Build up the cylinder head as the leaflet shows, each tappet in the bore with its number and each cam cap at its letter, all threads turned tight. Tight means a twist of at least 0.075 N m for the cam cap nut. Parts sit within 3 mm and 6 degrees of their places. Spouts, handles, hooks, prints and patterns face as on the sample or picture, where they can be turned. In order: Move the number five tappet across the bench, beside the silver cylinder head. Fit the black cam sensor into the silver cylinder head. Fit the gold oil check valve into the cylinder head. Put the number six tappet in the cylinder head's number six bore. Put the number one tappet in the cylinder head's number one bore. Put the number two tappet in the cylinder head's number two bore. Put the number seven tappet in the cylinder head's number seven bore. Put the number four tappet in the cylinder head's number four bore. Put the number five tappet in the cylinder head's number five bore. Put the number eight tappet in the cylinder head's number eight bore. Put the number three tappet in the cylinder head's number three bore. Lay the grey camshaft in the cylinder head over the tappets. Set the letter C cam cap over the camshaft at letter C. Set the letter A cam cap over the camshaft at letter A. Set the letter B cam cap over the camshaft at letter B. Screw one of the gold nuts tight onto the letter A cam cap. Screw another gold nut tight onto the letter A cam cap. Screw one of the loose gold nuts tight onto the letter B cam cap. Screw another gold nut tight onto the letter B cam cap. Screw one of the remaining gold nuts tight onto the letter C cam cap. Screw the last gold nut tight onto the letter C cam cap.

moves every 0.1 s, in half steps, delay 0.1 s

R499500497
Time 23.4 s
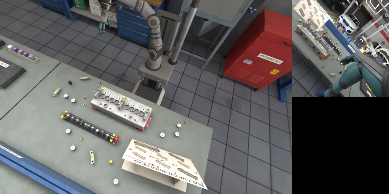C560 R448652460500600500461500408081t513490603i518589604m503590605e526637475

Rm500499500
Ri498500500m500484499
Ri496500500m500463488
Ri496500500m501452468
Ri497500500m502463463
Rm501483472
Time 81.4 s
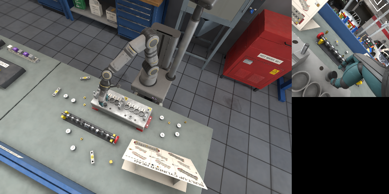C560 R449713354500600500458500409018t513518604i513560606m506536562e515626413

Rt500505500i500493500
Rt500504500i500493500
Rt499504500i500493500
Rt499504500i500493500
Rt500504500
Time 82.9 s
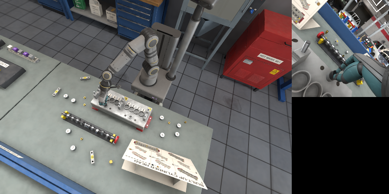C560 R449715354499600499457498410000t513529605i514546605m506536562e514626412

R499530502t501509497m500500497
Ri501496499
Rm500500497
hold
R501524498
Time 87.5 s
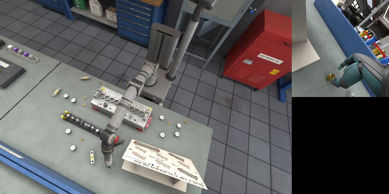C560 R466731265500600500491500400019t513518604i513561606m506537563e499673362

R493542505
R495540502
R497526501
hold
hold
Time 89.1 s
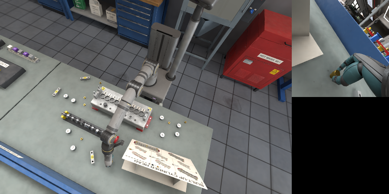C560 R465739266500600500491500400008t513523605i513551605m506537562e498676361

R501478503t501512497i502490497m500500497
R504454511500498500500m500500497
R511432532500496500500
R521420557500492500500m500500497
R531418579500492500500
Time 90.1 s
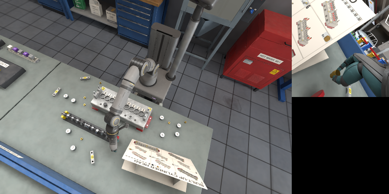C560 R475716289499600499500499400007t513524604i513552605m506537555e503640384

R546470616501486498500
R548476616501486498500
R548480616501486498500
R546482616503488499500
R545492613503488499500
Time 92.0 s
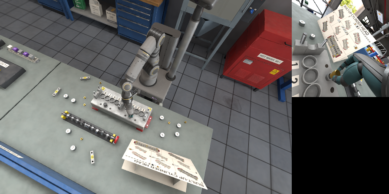C560 R493712334500600500518500402008t513524604i513551605m506538553e524625414

R498500499
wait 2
R498502499
R497506496502500501500
R497510496503500504500
R497510496t502512497i502490497
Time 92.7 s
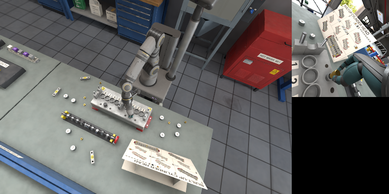C560 R493713333500600500518500402008t513524604i513551605m506538553e523625414

R498508499
R498508499
R498506499
hold
hold
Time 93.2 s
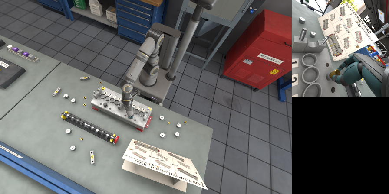C560 R493715333499600501518501402008t514525604i514552605m506538553e522625412

R500500500
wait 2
R499500502t501514495i502485495
R500500504t502526489i504474488m500500501
R499500506t504537480i507464478
R500500509t505536480i508463477
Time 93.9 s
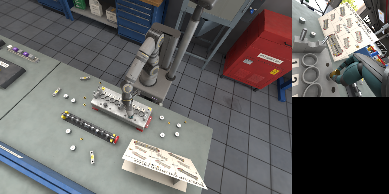C560 R493715333499600501518501402007t514526604i514552605m506538553e522625413

R499504506t505536480m500500499
R498510504
R498516504
R498522504
R498526504
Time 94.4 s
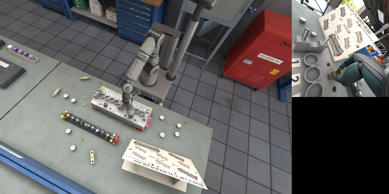C560 R493715334498600500518501402005t513527603i513552605m506538553e523625413

R498526504
R498528504
R498528504
hold
R498520504
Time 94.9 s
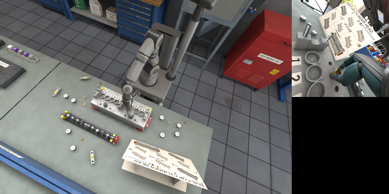C560 R493718334498600500517500402005t513528603i513553605m506538553e521625412

hold
hold
hold
R499508502t504531483i508463478
R500500500t502525489i506469485
R498496499t502518493i505476490
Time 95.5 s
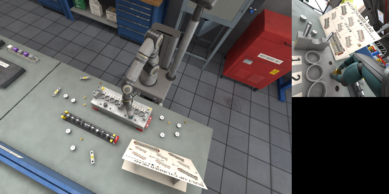C560 R493718334498600500517501402005t513528603i513553606m506538553e521626412

R499494497t501514495i503480492
R499494497t501512496i503483494
R498492499t501510497i503485495
Rt500509497i502487496
R500490500t500508498i502489497
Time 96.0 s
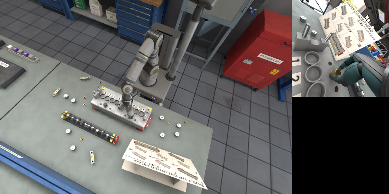C560 R493718334499600501518501402007t513525604i513553606m506538553e521626412

Ri501490497
Rt500507498
Ri501491497
hold
Ri501492498
R500498500
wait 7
Rt501507498m500500501
Rt501503499i501496499
R497498501t500499500i500501500m500500499
Rm500500499
R498494499t500499500i500502500
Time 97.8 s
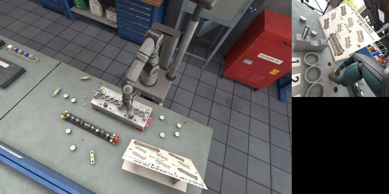C560 R493717334499600501518501402010t513524604i513554606m506538553e522625412

R504476495500498500500t500498500i500502500
R514452489501492498500t500496500i500503500
R542432473501482498500t500491500i500509499m500499504
R566422459500472500500t500490500i500510499m500499505
R589426445500462500500t500493500
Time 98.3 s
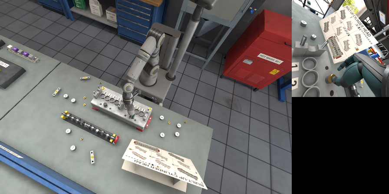C560 R497709331499600501524501403018t513518604i513560606m506537554e525625414

R600434439498458499500i500504500m499500505
R610458438499454497500m499500505
R615482440499452497500
R617516446501452498500m500500503
R616542454499454497500
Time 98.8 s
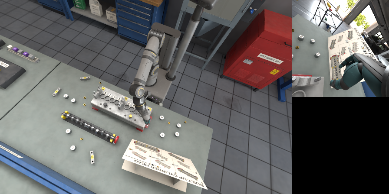C560 R520698318499600501554501416026t513513604i513566605m505536561e522626408

R616560463498454499500
R617566470498454499500
R619568475498454499500
R620570482499456497500
R620570487499456497500
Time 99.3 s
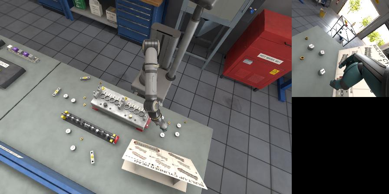C560 R546711311499600500579501439026t513513604i513566605m505536562e516631392

R617572492499458497500
R613574497500458500500
R605574499498462499500
R586564501498468499500
R564550502499478497500
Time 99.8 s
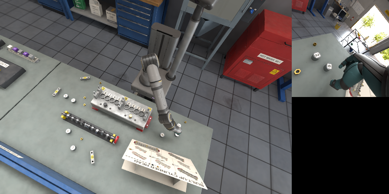C560 R569726309499600500593501464026t513513604i513566605m505536562e517640378

R535528501500488500500
R515512501500494500500
hold
hold
hold
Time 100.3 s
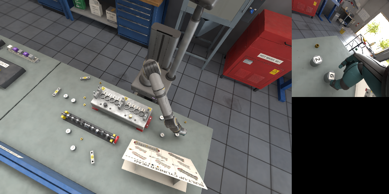C560 R578733309499600500597501475026t513513604i513566605m505536562e520645372

hold
hold
R496498503
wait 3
R498514499
R496530498
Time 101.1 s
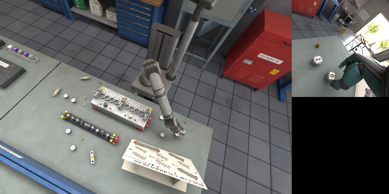C560 R577733310500600500597500475026t513513604i513566605m505536562e520645372

R496542498
R497540501
R497526501
hold
hold
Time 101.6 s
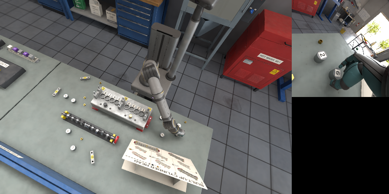C560 R577740309500600500597500475026t513513604i513566605m505536562e519649369

hold
Rt500503500i500497500
R499500502500502500500t500505500i500495500
Ri500495500
R499498502501500498500t500504500i500495500
R498498499t500504500i500495500
R498498499i500495500
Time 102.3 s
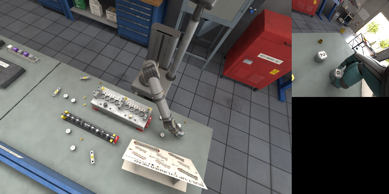C560 R577740310500600500597500474019t513517604i513561605m505536562e519648369

Rt500504500i500495500
Rt500501500i500498500
Rt501506499i501494499m500500499
R497496501t501510498i502490497m500500497
R494476504
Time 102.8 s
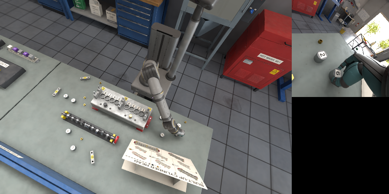C560 R577740309500600500597500474015t513519604i513557605m505536561e519649369

R486454506500502500500t501512497i501489497m500500497
R463430518500506500500m500500497
R438418528500510500500
R417412538500514500500m500500497
R408412542500514500500
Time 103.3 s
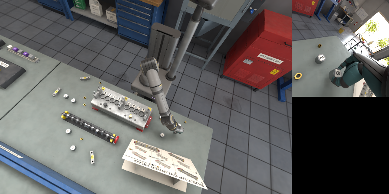C560 R568727313500600500595500469014t513520604i513557605m505537557e515639380

R402416546500516500500
R400420547502516501500m500500498
R400422547502516501500
R400422547502516501500
R400422547500516500500m500501498
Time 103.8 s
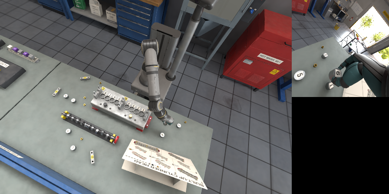C560 R550711322500600500591500459014t513520604i513557605m505537554e516629397

R400424547500516500500
R398424546500516500500
R395428547502516501500
R390438549503518499500
R384454551503518499500
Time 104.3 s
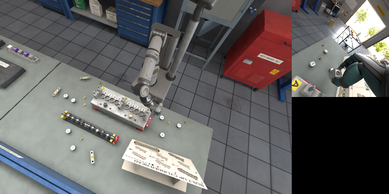C560 R528695332500600499586500448015t513520604i513557605m505538553e527625413

R381470554502520501500
R377484556502520501500
R377494558500520500500
R375498557500520500500
R376500555500520500500
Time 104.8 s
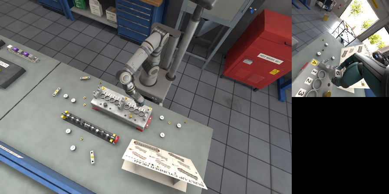C560 R500690345500600499576499435015t513520604i513557605m505538553e529625417

R377502556502520501500
R378508555502520501500
R380518555502520501500
R389542551502518501500
R400564545500516500500
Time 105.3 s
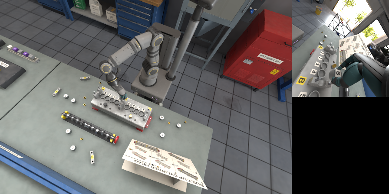C560 R476692356500600500567500425015t513520604i513557605m505538553e521625415

R418586536500514500500
R432594530499512502500
R451584523501508503500
R465566517501506503500
R480538508
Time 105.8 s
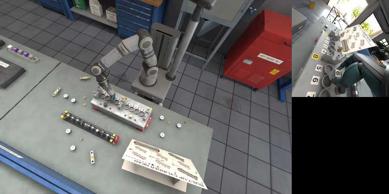C560 R460711364500600500559500419015t513520604i513557605m505538553e506629412

hold
R497502501500500500500
hold
hold
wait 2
R501500498
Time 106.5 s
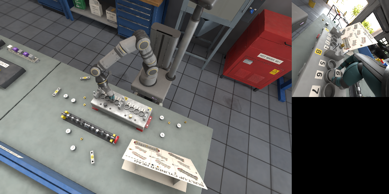C560 R459713365500600500559500419015t513520604i513557605m505538553e504629411

R502500496
hold
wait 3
R498504499500502500500
R498508499
R500510500
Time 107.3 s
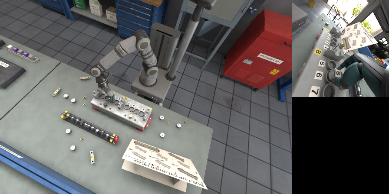C560 R459713364500600500558500419015t513520604i513557605m505538553e504629411

R501512498500502500500
R501512498
R501512498
R498512499
R498512499
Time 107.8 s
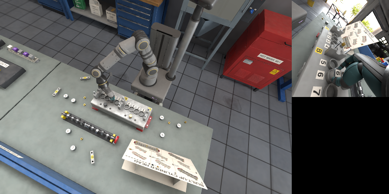C560 R459716364500600500557500418015t513520604i513557605m505538553e503629411

R498512499
R500512500
R500508500
hold
hold
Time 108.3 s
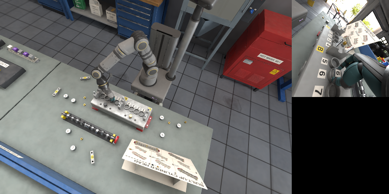C560 R459719364500600500557500418015t513520604i513557605m505538553e502630411

hold
Rt500505499i501494499
Rt499500500i500499500
Rt500499500i500501500
R500496500t500499500i500502500
R502476496t500498500i500502500
R505450494t500497500i500503500
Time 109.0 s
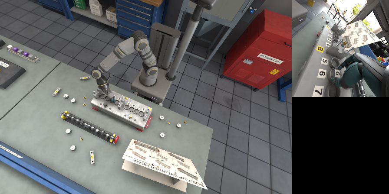C560 R459718364500600500557500418018t513518604i513560606m505538553e502630411

R514420480500498500500t500495500i500506500m500499504
R526400468m500500505
R541396451500496500500m500500505
R555406437m500500505
R570434423501496498500m500500504
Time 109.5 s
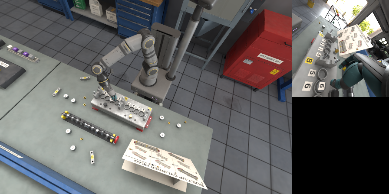C560 R464700358500600500559500419025t513513604i513565606m505537558e510627412

R583462411501494498500m500499504
R592488407500494500500
R596502406498494499500
R598512412498494499500
R601516415498494499500
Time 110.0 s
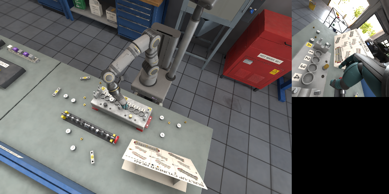C560 R485694337500600500562500422025t513513604i513565606m505536562e517626411

R604520422500494500500
R609520426498494499500
R614520433498494499500
R616522438498494499500
R615532446500494500500
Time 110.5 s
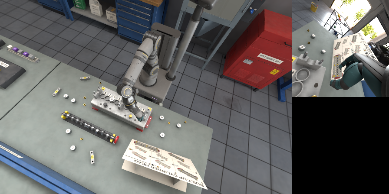C560 R509699322500600500566500425025t513513604i513565606m505536562e518626407

R612544452500494500500
R607562458498494499500
R600576464498494499500e477516456
R594586470
R589590472498496499500
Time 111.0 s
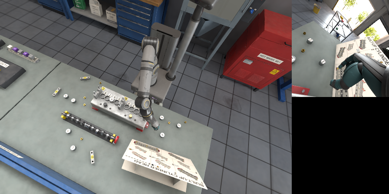C560 R531711313500600500569501427025t513513604i513565606m505536562e517628401

R586592475498496499500
R579590478
R563578484500496500500
R547558489
R526534492
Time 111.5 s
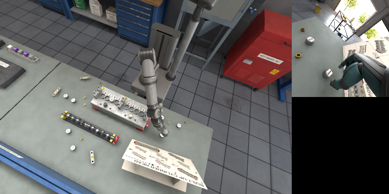C560 R549731308500600501571501429025t513513604i513565606m505536562e513636385

hold
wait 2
R499498502
hold
R499508502
R497524501
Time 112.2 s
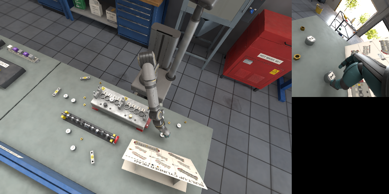C560 R550733308500600500571500430025t513513604i513565606m505536562e512637383

R497538501
R496542500
R497532501
R498518499
hold
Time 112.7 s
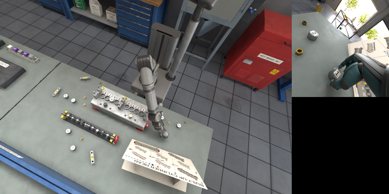C560 R550740308500600500571500430025t513513604i513565606m505536562e510641379

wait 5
R497498501
hold
hold
hold
Rt500503500i500497500
Rt500505500i500494500
hold
Rt500504500i500494500
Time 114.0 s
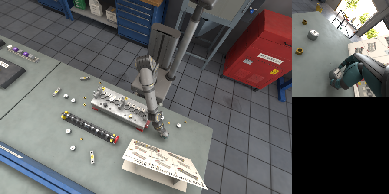C560 R550740308500600500571500430021t513516604i513562606m505536562e510641379

Rt500504500i500494500
R497500501i500494500
Rt500499500i500498499
Rt500504499i500495498
Rt501509498i501491497m500500498
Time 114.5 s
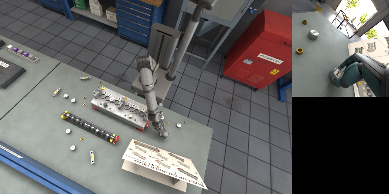C560 R550740308500600500571500430016t513518605i513557606m505536562e510641379

R499496502t501512498i501490498m500500497
R503476504500502500500
R505450507500504500500i502490498m500500497
R515424516498516499500i502489497m500500497
R522410524500528500500
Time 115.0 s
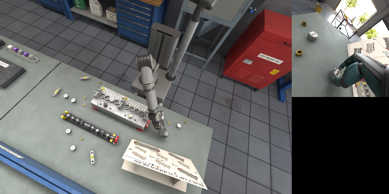C560 R551736309500600500570500428015t513519604i513557605m505536559e513637384

R525408527500538500500
R524412525500544500500m500500497
R517418519500546500500
R514422513500546500500
R512426512501546498500
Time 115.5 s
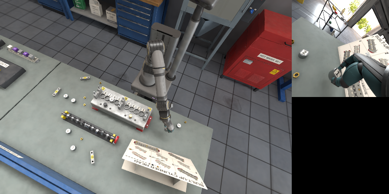C560 R555717314499600500546500411015t513519604i513556605m506536555e526627401

R510428511501546498500m500501499
R508430511501546498500
R507432508500548500500
R505434507500546500500
R505438507500544500500
